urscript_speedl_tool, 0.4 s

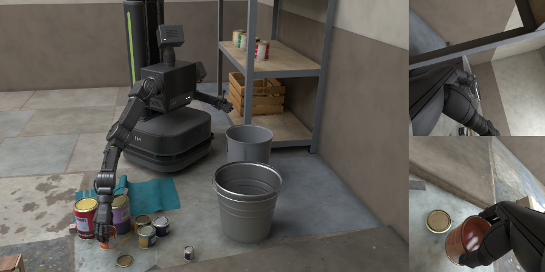R -371 941 1185, 4 100 2, -7 2 -100, 63, tips 12 4 105, 18 79 106, 3 80 105, -11 78 102, -23 76 91. L 106 723 2074, -44 -44 -79, -80 -21 56, 81, tips 13 10 103, 18 -89 104, 3 -89 105, -11 -90 102, -24 -88 86. Camera 1047, 0 41 91, 100 0 0

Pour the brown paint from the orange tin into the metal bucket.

speedl(in_tool([0.160, 0.015, -0.093, -0.01, 0.00, -0.21]), a=5) # right
rq_move(103) # right
set_thumb([0.000, 0.000, 0.000]) # right
set_index([0.000, 0.000, 0.000]) # right
set_middle([0.000, 0.000, 0.000]) # right
set_ring([0.000, 0.000, 0.000]) # right
set_little([0.000, 0.000, 0.000]) # right
speedl(in_tool([0.000, 0.001, 0.000, 0.00, 0.00, 0.00]), a=5) # left
rq_move(0) # left
set_thumb([0.000, 0.000, 0.000]) # left
set_index([0.000, 0.000, 0.000]) # left
set_middle([0.000, 0.000, 0.000]) # left
set_ring([0.000, 0.000, 0.000]) # left
set_little([0.000, 0.000, 0.000]) # left
